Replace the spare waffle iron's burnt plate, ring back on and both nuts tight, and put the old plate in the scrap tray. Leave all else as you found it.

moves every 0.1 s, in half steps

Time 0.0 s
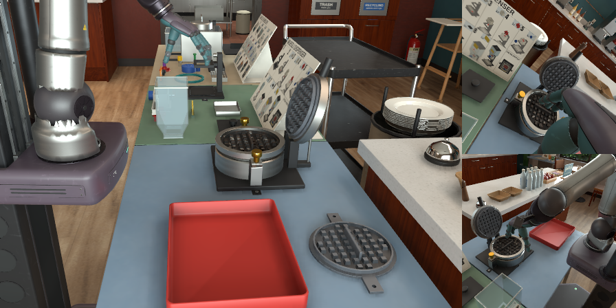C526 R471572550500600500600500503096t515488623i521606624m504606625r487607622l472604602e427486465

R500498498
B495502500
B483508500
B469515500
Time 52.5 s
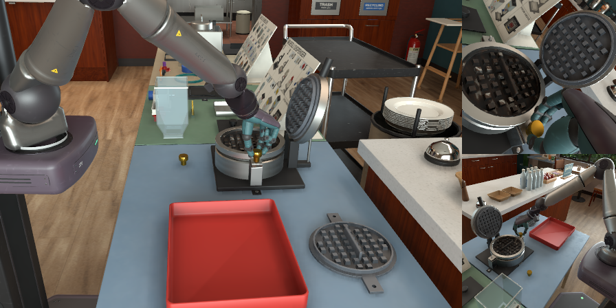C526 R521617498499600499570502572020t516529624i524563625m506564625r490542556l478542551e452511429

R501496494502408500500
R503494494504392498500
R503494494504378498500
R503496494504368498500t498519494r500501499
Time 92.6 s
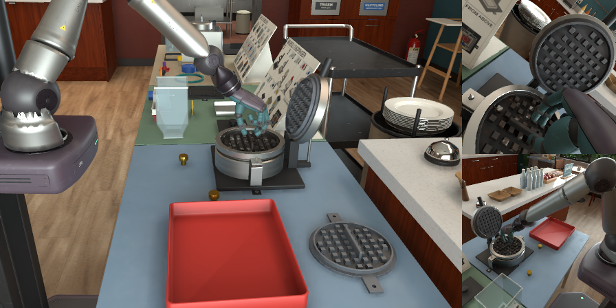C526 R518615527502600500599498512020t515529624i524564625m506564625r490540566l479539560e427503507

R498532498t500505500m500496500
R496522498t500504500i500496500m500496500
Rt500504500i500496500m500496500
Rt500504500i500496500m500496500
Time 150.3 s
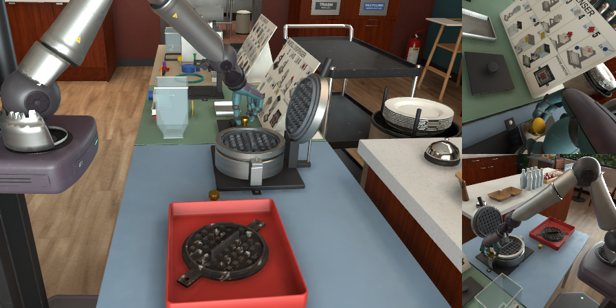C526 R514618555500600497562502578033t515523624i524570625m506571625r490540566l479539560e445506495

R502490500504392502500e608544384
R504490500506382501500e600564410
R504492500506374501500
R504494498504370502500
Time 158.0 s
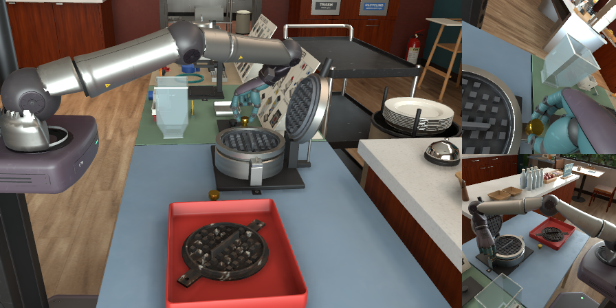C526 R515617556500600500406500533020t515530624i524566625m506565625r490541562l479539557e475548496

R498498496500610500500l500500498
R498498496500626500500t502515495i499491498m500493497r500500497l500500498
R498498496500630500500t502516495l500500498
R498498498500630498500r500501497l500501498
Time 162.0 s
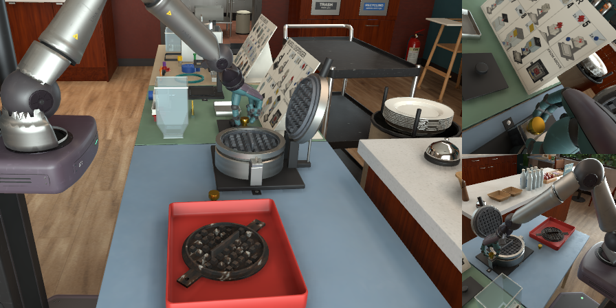C526 R514618555499600498574502568033t515523624i524571625m507571625r490540566l479538559e442506499

R502490502504394500500e607532380
R504490502506384499500e603552402
R504492502504376500500e596570431
R502494500504370502500e589586464
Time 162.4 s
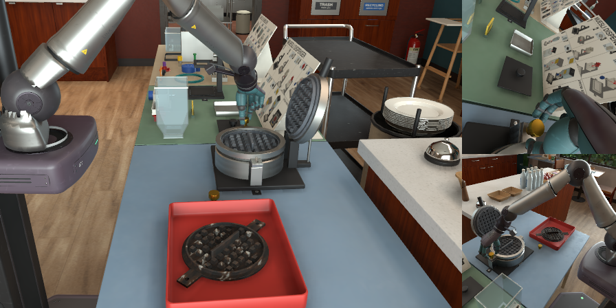C526 R514618556500600498525502597033t515523624i524571625m507571625r490540566l478538559e460513482

R502496498502368502500
R502496496502368502500
R502498496502368502500
R502498496502368502500
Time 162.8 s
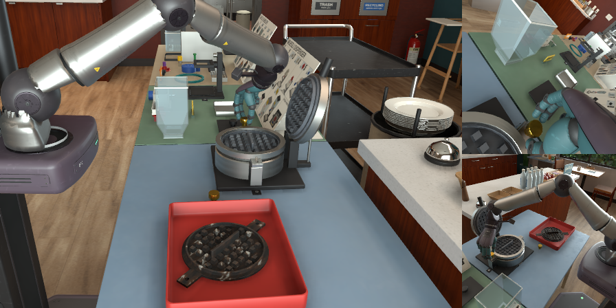C526 R515617556500600500441501580033t515523624i524571625m507571625r490540566l478539559e472530484

R499500494500374502500t500505500i500496500m500496500
R499500494500406502500
R497500494498444500500t500505500i500496500m500496500
R497498494498476500500t500504500i500496500m500496500
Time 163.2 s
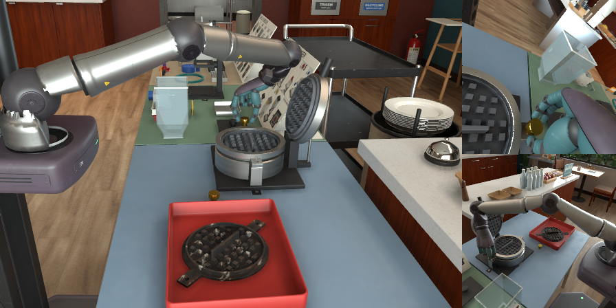C526 R515617556500600500406500535026t515527624i524568625m507567625r490540566l478539559e475548497

Rt500504500i500501500m500496500
Rt500502500m500501500
Rt500507498i499497499m500498499r500500499
Rt501513496i499492499m500494498r500500497l501501498
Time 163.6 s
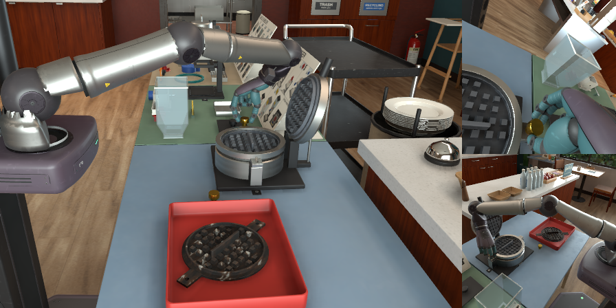C526 R515617556500600500404500529023t515529625i524568625m506567625r490540566l478539559e475549498

R498498496500506500500t501508497i499494499m500495498l501501497
R498498498500542500500t501509497m500494498r500500497
R498498496500586500500t501511497i499495499r500500497l501500498
R498496496500616498500t501513497i499494499m499494498r500500497l500500498e482380411
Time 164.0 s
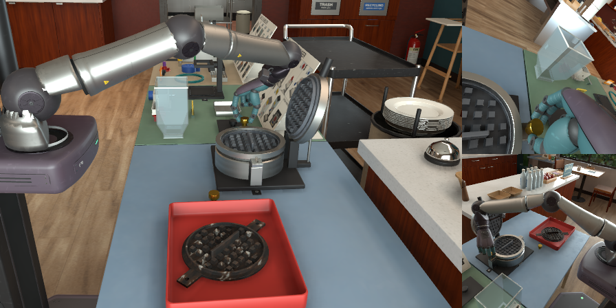C526 R515617556500600499409500542021t515530624i524566625m507565625r490540563l479539556e475543492

R498496496502628498500m499493498r500500497l500500498
R498498498502630500500t502515496i499493498r500500497l500500498
R498498498502632500500t502513496i499495498m500495498l500501498
R498498498500630500500r500501497l500501498
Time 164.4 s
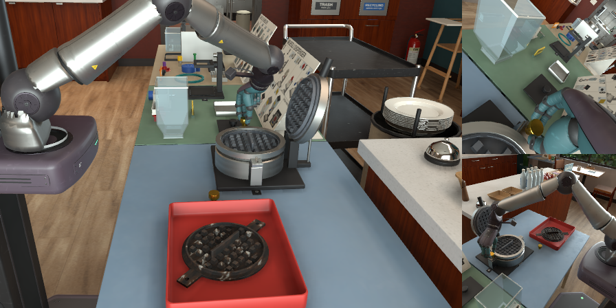C526 R515617556499600499464500593020t515530624i524565625m506564625r490540559l479540554e468522480

R498498498500630498500t502514496i499495499e418412522
R496498498500622498500t502516495i499494499m500494498l500501499
R496500498500616498500t503518494i499493498m500493497r500501499l500501499
R498500498498606498500t503519494i498492498
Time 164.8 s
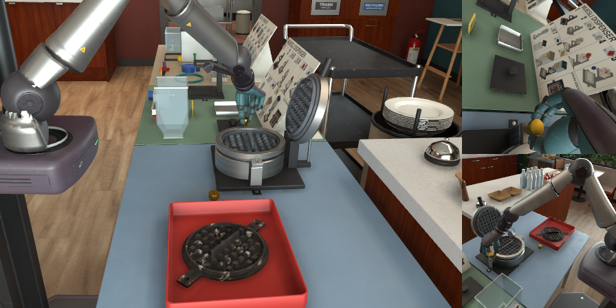C526 R514617556499600500547501588020t514530624i524565625m506565625r490541557l478541551e453508486

R498500500498596498500m500492497r499501499e391480629
R498500500498588498500r499502499
R498502500500586498500e377526648
R498502500498588498500
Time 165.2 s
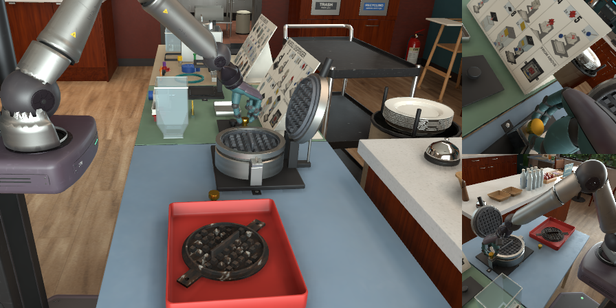C526 R514617556498600500584501555020t515530624i524566625m506565624r490543556l478541551e434507509

R498502500496590498500e364588657
R500502500496600498500
R500500500496614498500
R500500502496624498500
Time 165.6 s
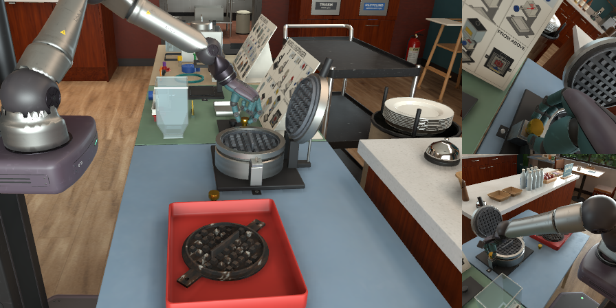C526 R514617556498600501600502500020t515530624i524565625m506564624r490543556l478541551e412524534

R498500502494628499500
R498500502494630499500
R500500500494632501500
R500502500496632500500
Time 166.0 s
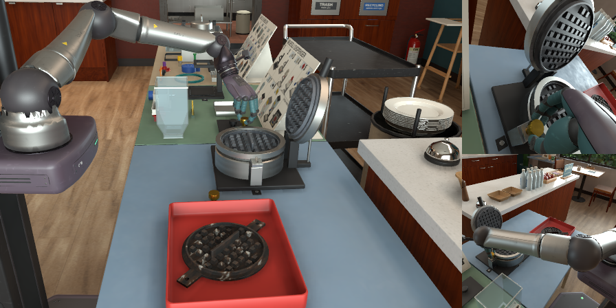C526 R514617556500600501564501423020t514530624i523565625m506564624r490543556l478541551e413547544

R500502498496630500500t504517495i499493498m500494498
R498500498496602502500t502508498i500497499m500497499
R498500496496562502500t501499500i500501500m500499500
R498500498498498502500t501497500i500503500m500502500
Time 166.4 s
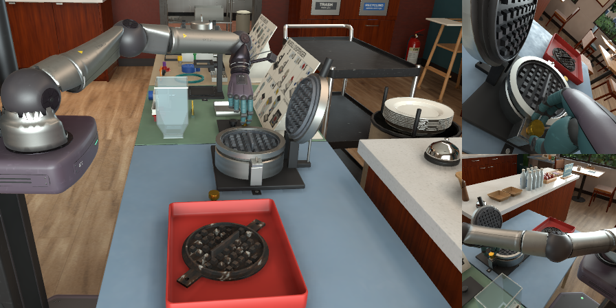C526 R515617556501600501508500400021t512529624i524564625m506565625r490543556l478541551e433556540

R496500498498436502500t502496500i500505500m500504500e424486527
R494500501500394502500t502497500i500504500m500504500
R494498499500374500500m500503500
R494496497498368498500t501498500i500501500r500499502l501498502
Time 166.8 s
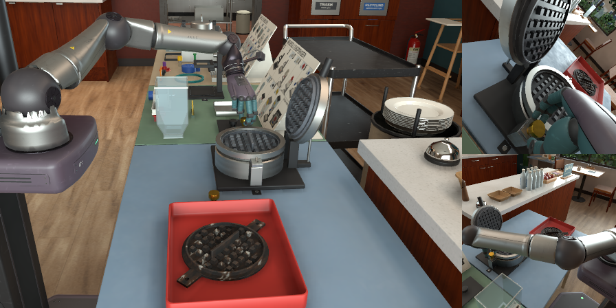C526 R515617556499600501551501414030t514524624i524569625m506569625r490543556l478541551e418550544

R494498497498368498500i500501500m500501500r500498506l501498505
R494498497498368498500r500498504l500500504
R496500496500368498500m500501500r500498506l500499503
R496500498500376498500r500499505l500500502
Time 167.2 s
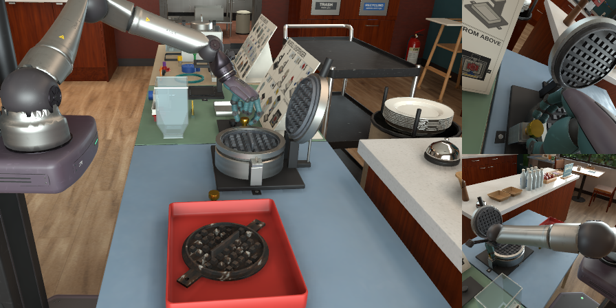C526 R514618556498600500597502476032t514523624i524570625m506570625r490541561l478540555e409530538

R498498498500388498500
R498496502500398498500l501500502
R498492502502406498500r500500501e627416352
R498490504502408498500l500500502e625446350
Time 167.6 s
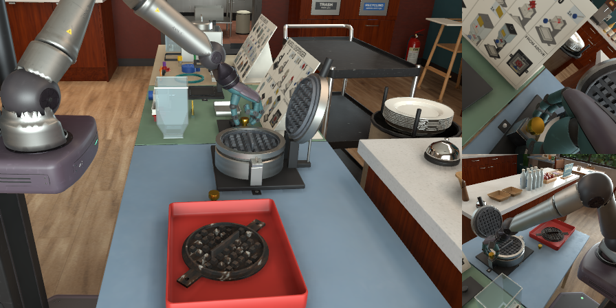C526 R514619555498600499595502532033t514523624i524570625m506571625r490540565l478539558e428509515

R498490502502410498500l500500502e619472354
R500490502504408498500e617496359
R502488502504404500500e610516369
R504490502504398500500e604536388
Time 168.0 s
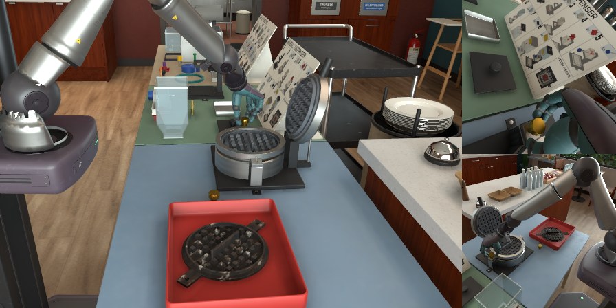C526 R514618555499600498559502581033t515523624i524570625m506571625r490540566l478539560e448507492

R504490502504388500500e598554413
R504492500504378500500e593572441
R504494498504370502500e586588472
R504496498502368502500
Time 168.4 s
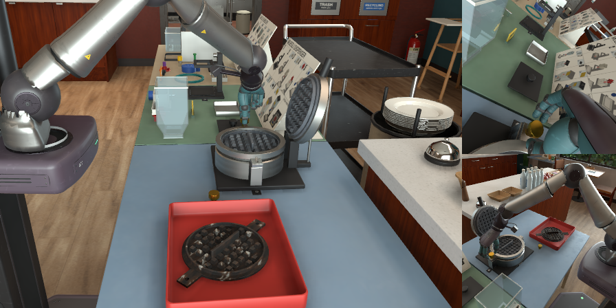C526 R514617556500600499492501600033t515523624i524570625m506571625r490540566l478539560e464517481

R502498496502368502500
R502498496502368502500
R501498494502368502500
R501498494500380502500t500504500i500496500m500496500
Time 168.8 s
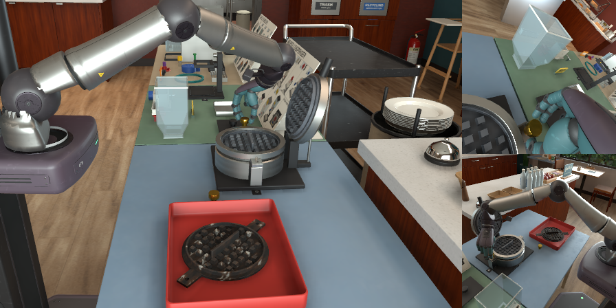C526 R515617556500600500423500564033t515523624i524570625m506571625r490540566l478539560e474537488

R497500494498414500500
R497500494498452500500t500504500i500496500m500496500
R497498494t500503500i500502500m500496500
Rt500503500m500496500
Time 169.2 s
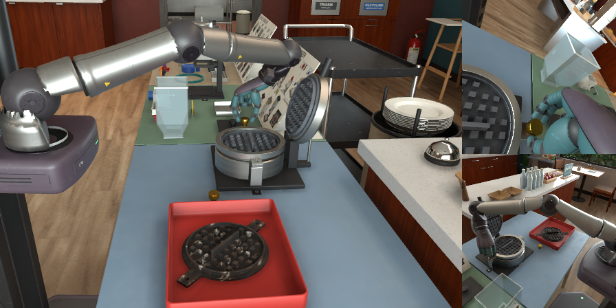C526 R515617556500600500405500530025t515528624i524568625m506566625r490540566l478539560e475549498

Rt500503500i500502500m500501500
Rt500499500i500499500m500499500
Rt501507498i500495499m500496498r500500499l501500499
R498498496500508500500t501511497i499493499m500493498r500500497l501500497
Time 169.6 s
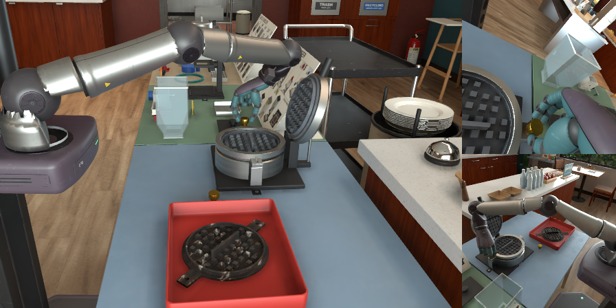C526 R515617556500600500404500529023t515529624i524568625m506566625r490540566l478539560e475549498

R498498496500536500500t501509498i499496499m500495498
R498498496500564500500r500500497l501500497
R498496496500582500500t501510497i500496499m500494498r500500497l501500498
R498496498500588500500t501512497m500493498l501500498
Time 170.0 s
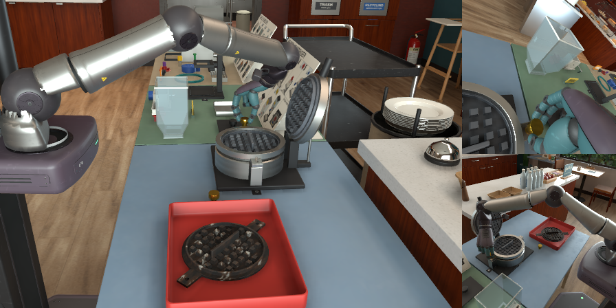C526 R515617556500600499422500562021t515530624i524567625m506565625r490540561l479539556e475540490

R498496498502590500500t502514496i499494499m500492498r500500497l500500498e475414446
R498496498502590500500m500492497l500500498
R498498498502590500500t502511497i499496499m500494498r500501497l500500498
R498498498500590500500l500501498
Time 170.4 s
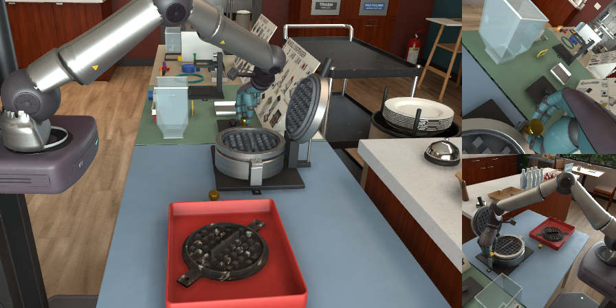C526 R515617556499600500466500594021t515530624i524566625m506564625r490540558l479540553e470525481

R498498498500590498500r500501498
R498498498500588498500t501513496i499496499r500501498l500501499
R498498498500588498500t501516495i499495498m500493497r500501499l500501499
R498498498500588498500t502518494i499494498m500492497r500501499
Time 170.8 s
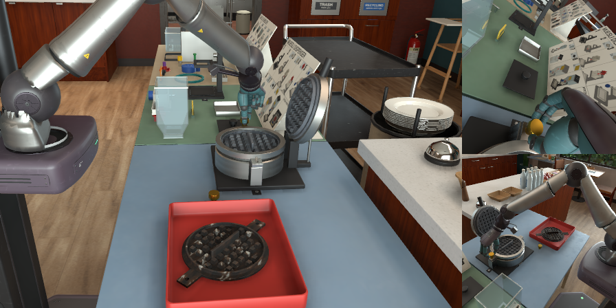C526 R514617556499600499520501598020t514530624i524566624m506564625r490541557l478541552e461514480

R498498500500590498500r500502499l500501499
R498498500500590498500
R498500500500588500500m499492497
R498500500498586500500
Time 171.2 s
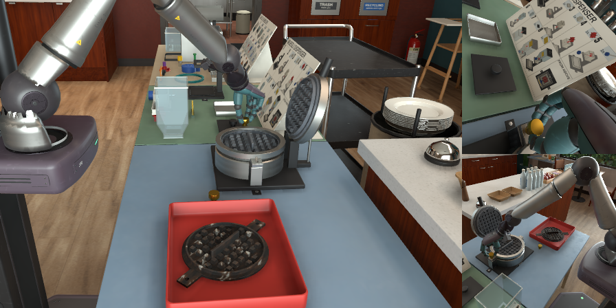C526 R514617555499600500568501574020t514530624i524566624m506564625r490543556l478542551e448506492

R498500500498584498500e381508646
R498500500498584498500
R498502500498586498500e368560655
R500500500498588498500
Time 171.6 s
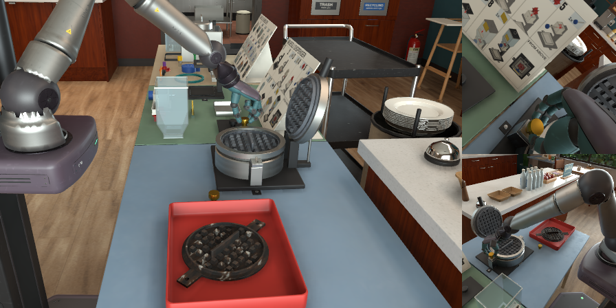C526 R514617556498600501595501530020t514531623i524566624m506564625r490543556l478542551e427510516

R500500500496590498500
R500498500496586498500
R500498500496570496500
R500498500496550496500
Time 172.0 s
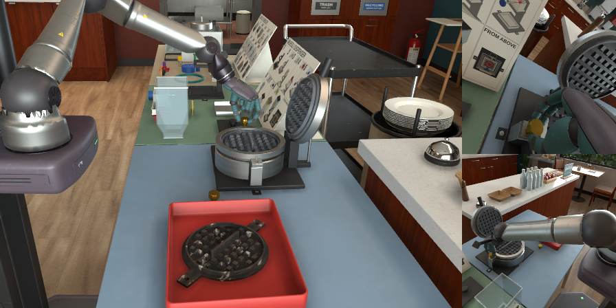C526 R514617556500600501598501483020t514530624i524566624m506564625r490543556l478542551e409527536

R500500500498536498500
R500498500498530500500t505517495
R500498498498530500500
R500500498496530500500
